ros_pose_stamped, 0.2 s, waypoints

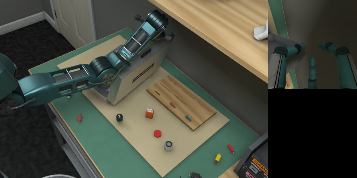R 765 -181 1161, 86 -2 -51, 35 -70 62, 42, tips 0 -29 152, 25 15 152, -25 15 153. Base. Camera -150 -642 1900, 55 37 -75, 58 -82 1
pose: {position: {x: 0.7649, y: -0.1813, z: 1.1613}, orientation: {x: 0.802, y: 0.332, z: 0.455, w: 0.199}}
gripper: {position: 0.0419}
thumb: {thumb_x: 0.0000, thumb_y: -0.0295, thumb_z: 0.1524}
index: {index_x: 0.0251, index_y: 0.0145, index_z: 0.1523}
middle: {middle_x: -0.0253, middle_y: 0.0146, middle_z: 0.1526}
base: {forward: 0.0000, left: 0.0000, turn_left: 0.000}

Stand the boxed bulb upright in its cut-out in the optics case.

pose: {position: {x: 0.7415, y: -0.2104, z: 1.1575}, orientation: {x: 0.861, y: 0.193, z: 0.445, w: 0.155}}
thumb: {thumb_x: 0.0000, thumb_y: -0.0296, thumb_z: 0.1524}
index: {index_x: 0.0252, index_y: 0.0146, index_z: 0.1522}
middle: {middle_x: -0.0254, middle_y: 0.0147, middle_z: 0.1525}
